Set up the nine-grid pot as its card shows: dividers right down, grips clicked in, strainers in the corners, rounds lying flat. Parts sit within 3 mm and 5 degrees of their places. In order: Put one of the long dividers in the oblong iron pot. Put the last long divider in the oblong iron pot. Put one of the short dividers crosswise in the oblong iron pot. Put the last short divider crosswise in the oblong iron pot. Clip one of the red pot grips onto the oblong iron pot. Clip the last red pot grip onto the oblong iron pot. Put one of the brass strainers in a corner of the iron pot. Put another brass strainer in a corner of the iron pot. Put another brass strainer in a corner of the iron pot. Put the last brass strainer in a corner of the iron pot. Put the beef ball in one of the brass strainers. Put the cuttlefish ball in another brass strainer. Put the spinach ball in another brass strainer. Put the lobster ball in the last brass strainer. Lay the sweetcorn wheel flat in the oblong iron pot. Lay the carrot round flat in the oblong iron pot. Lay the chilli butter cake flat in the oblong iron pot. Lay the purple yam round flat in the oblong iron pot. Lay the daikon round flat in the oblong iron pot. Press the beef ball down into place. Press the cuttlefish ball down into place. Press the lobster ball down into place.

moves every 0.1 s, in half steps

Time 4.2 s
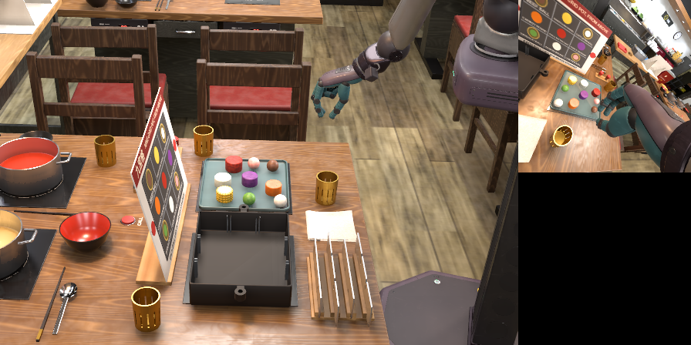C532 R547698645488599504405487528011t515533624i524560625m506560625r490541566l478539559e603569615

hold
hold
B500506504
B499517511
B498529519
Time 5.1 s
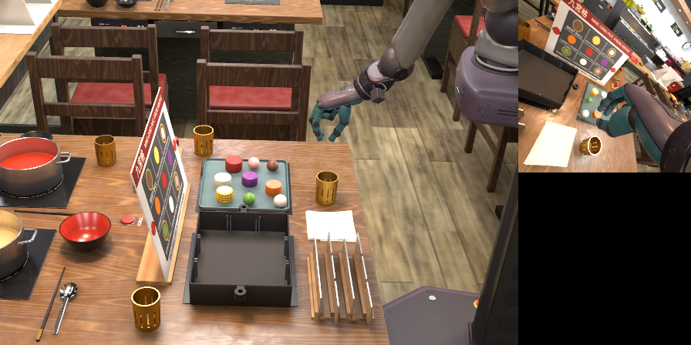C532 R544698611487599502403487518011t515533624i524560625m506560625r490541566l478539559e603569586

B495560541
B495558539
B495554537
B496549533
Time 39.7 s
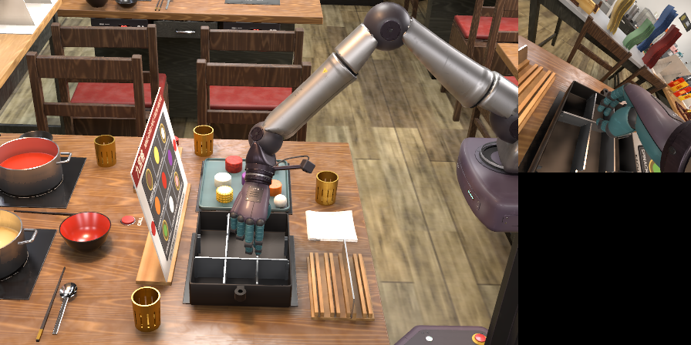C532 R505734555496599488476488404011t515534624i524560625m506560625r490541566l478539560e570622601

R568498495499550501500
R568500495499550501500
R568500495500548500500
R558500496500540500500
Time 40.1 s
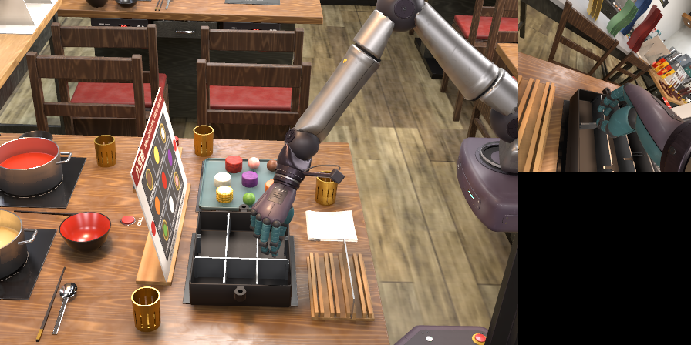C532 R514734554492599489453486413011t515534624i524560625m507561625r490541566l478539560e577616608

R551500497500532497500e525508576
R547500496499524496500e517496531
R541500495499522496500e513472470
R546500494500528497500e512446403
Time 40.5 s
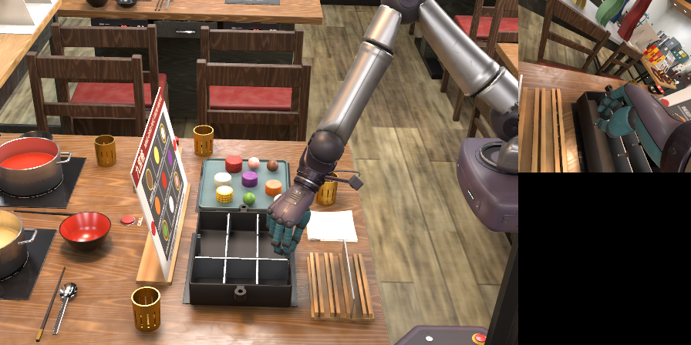C532 R523734554492599490437487423011t515534624i524560625m507561625r490541566l478539560e580615615

R548498494500536500500e519438365
R555498496501544501500e525440351
R557496497503550503500e531450357
R561496499501552501500e534462367
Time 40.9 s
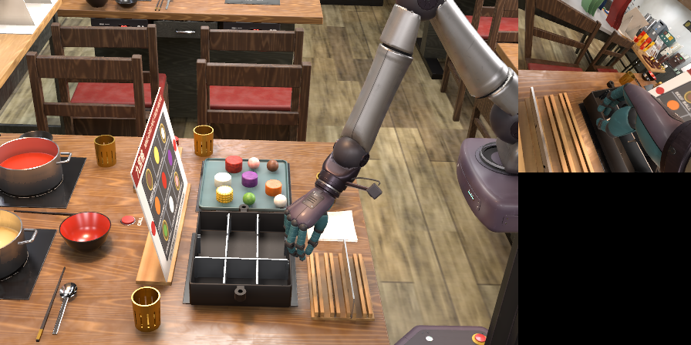C532 R531734552491599492422488438011t515534624i524560625m507561625r490541566l478539560e584605594

R562496498501552501500e536470379
R564496499501552501500
R564498496501552501500
R564498496500552500500
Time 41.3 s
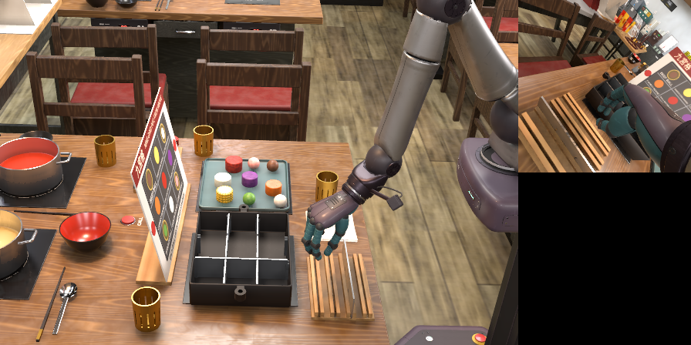C532 R541734552488599495408487463011t515534624i524560625m507561625r490541566l478539560e590601576

R564500496500550500500
R558500496500550500500
R547500498500548500500
R540504497500540500500
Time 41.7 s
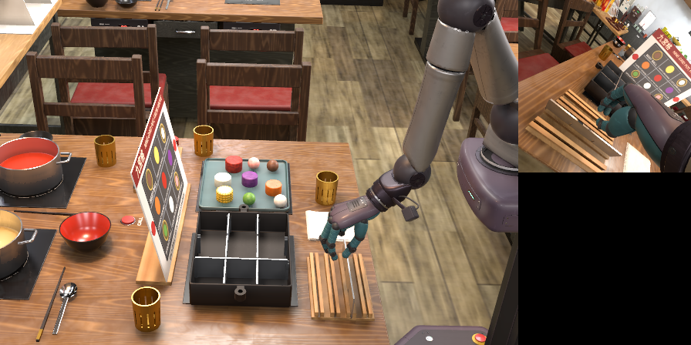C532 R550734551487599499401487489011t515534624i524560625m507561625r490541566l478539560e597600562

R538512498
R531514499
hold
R511504501
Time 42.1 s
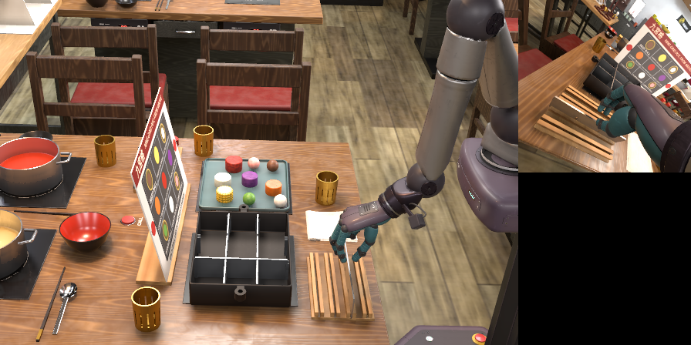C532 R555736551487599500401487500011t515534624i524560625m507561625r490541566l478539560e599601557

hold
hold
hold
R500510503
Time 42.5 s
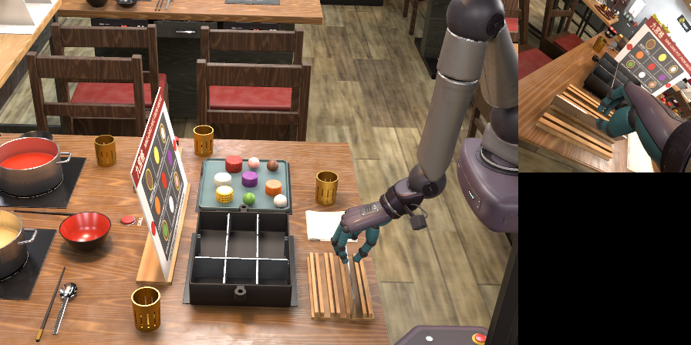C532 R555736551487599500401487500011t515534624i524560625m507561625r490541566l478539560e599601556

R499522501
R499534501499502501500
R500538503
R501534501
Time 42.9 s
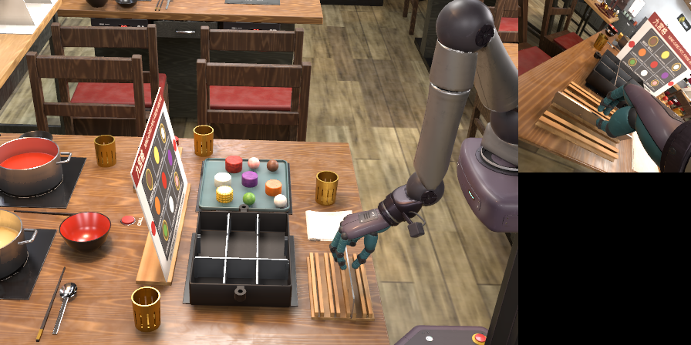C532 R555741551487599500401487501011t515534624i524560625m507561625r490541566l478539560e594605554

R501526501
R501516501
hold
hold
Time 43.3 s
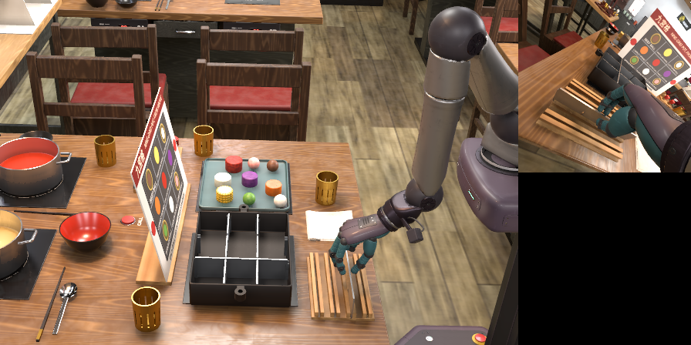C532 R555744551487599500401487501011t515534624i524560625m507561625r490541566l478539560e591609553

Rt500505500i500496500m500495500
hold
Ri500495500m500495500
Rt500504500i500495500m500495500
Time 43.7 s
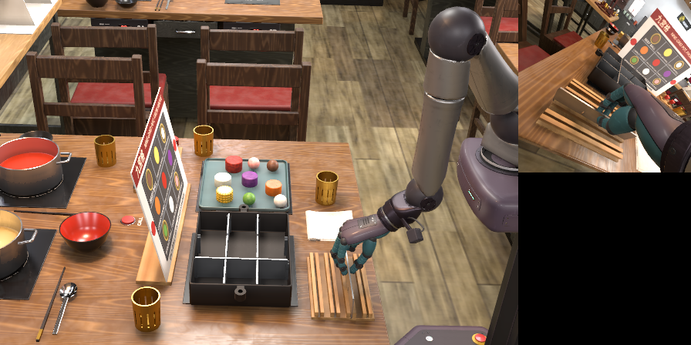C532 R555744551487599500401487501002t515538624i524556625m507556625r490541566l478539560e591609553

Rt500504500i500495500m500495500
Rt500500499i499497500m499499500
Rt500506498i499498499m499498499r500500499l501500499
Rt501512496i498496498m499496497r500500497l501500497
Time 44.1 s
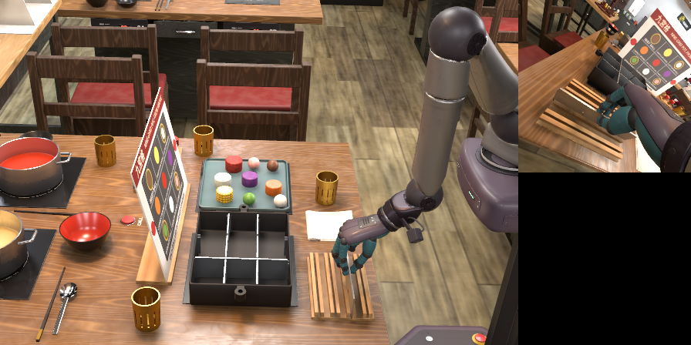C532 R555744551487599500401487501001t515538624i524553626m506554626r490541566l479539560e591609553

Rt501515494i498495497m500494496
Rt501513495r500500497
Rt501513495i499493497m499493496r500500497l501500497
Rm499493497
R501494501r500500497
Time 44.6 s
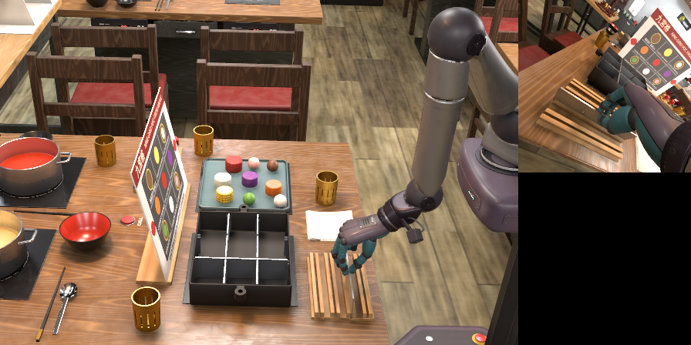C532 R555744551487599500401487501000t515540624i524554625m506554625r490540561l479539555e591609553

R501476501r500500497l500500498
R501454501
R498430504
R494414508r500501498l500501499
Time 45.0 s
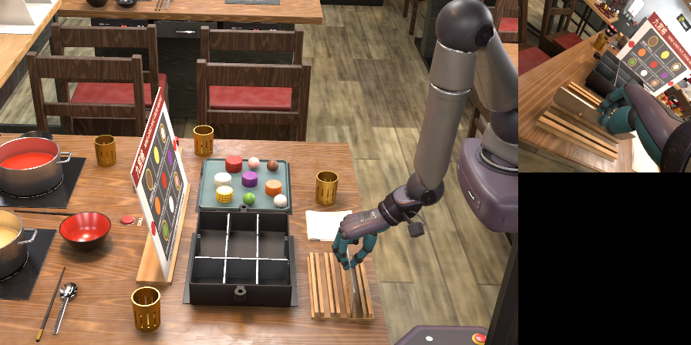C532 R555739551487599500401487501000t515540624i524553625m506553625r490540559l479539553e596604555

R481410512
R471416518500498500500
R465436518501486501500r500501498l500501499
R466456519501474501500
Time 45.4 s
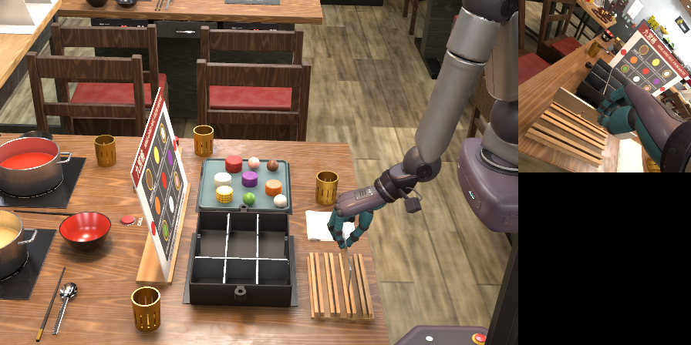C532 R552727553487599500401487500000t515540624i524553625m506553625r490541557l479540552e607594564

R466472519503462503500
R468480521503456503500r499502499l500501499
R463486522503454503500
R458490525501452501500
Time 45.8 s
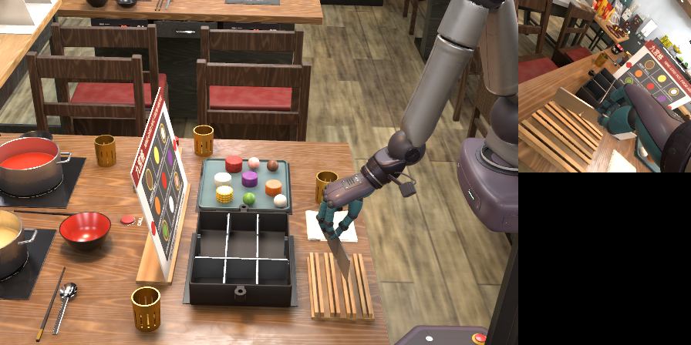C532 R545723555486599498404486477000t515540624i524553625m506553625r490543556l478542551e605592574

R450494528501452501500
R444496531501450501500
R441496534503450503500
R441498534503450503500
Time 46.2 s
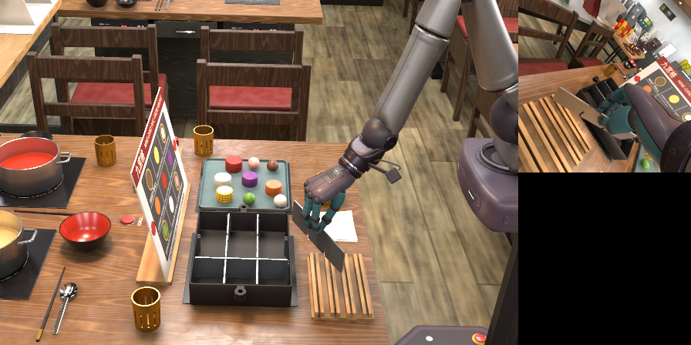C532 R536722559486599496414486451000t515540624i524553625m506553625r490543556l478542551e598594591

R444498534500454503500
R449498530500458503500
R450494528500464503500e484556635
R453492526501466504500e487548600
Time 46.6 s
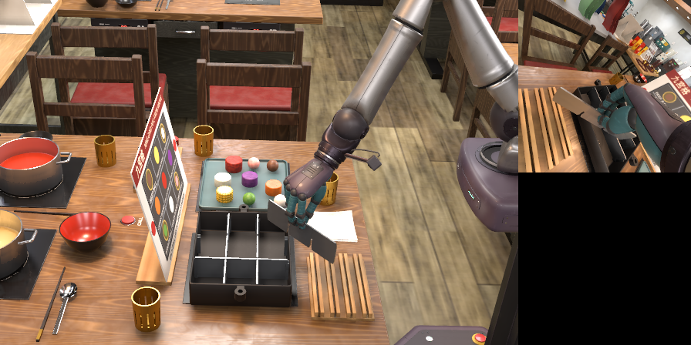C532 R528723563487599493427486434000t515540624i524553625m506553625r490543556l478542551e593601613

R456494526501470504500e485534549
R459496523501470504500e479516497
R458498525503464503500e469512469
R450498526503458503500
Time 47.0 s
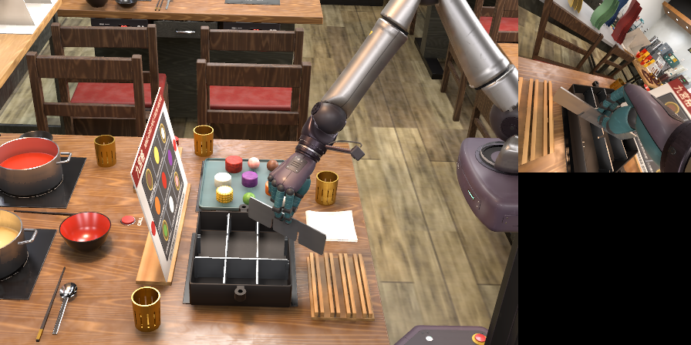C532 R520722567486599491442484420000t515540624i524553625m506553625r490543556l478542551e590605617

R446498530504454502500
R444500531503452500500
R449498530503452500500
R453498526504450502500
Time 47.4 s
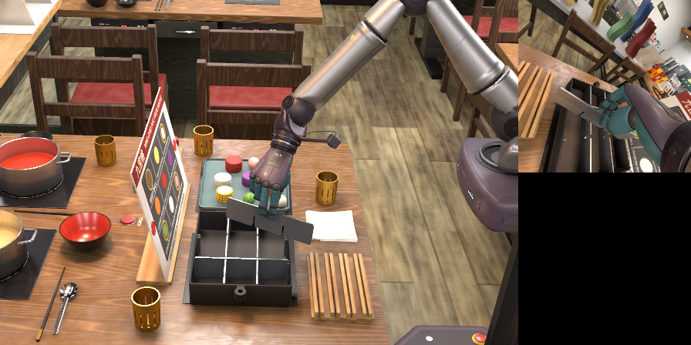C532 R511722571488599489464485408000t515540624i524553625m506553625r490543556l478542551e583610612

R461498522503450503500
R466500519503452503500
R466500519501458501500
R465502521501466501500
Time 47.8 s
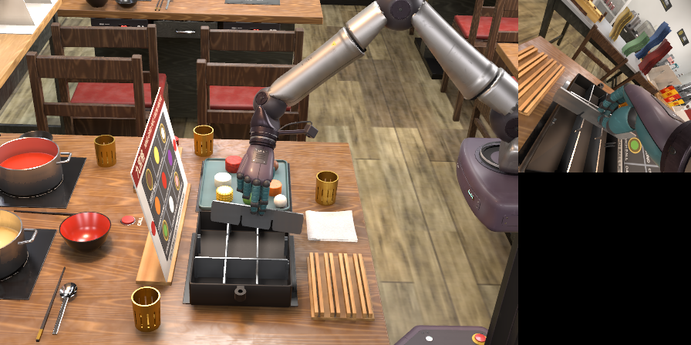C532 R505722574489599487488486402000t515540624i524553625m506553625r490543556l478542551e576618611

R461504522501478501500e466552504
R462510521501488501500
R471508515
R484504509
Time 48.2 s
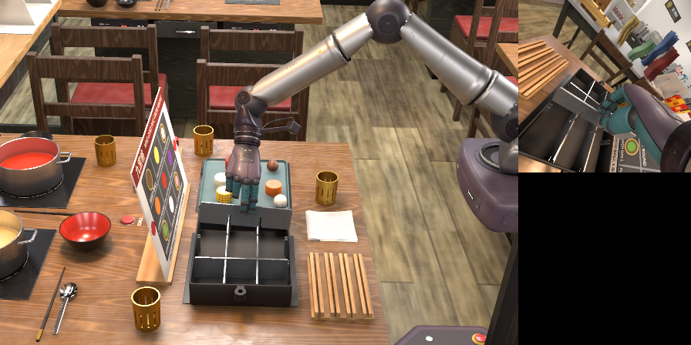C532 R498724578491599487500487401000t515540624i524553625m506553625r490543556l478542551e571625611

hold
hold
hold
R503504500503502503500
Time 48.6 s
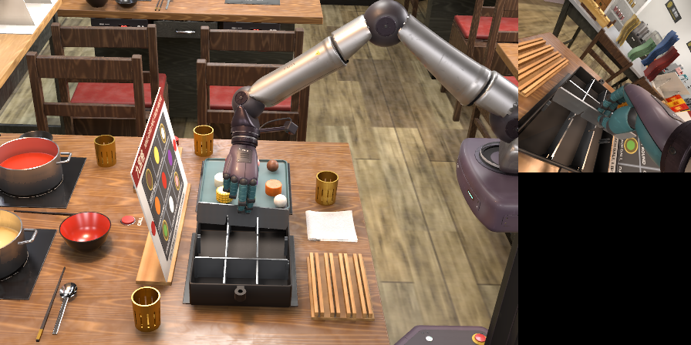C532 R497724578490599487501487401000t515540624i524553625m506553625r490543556l478542551e571626611

R504510499
R506516497501502504500
R504520499
R503524500
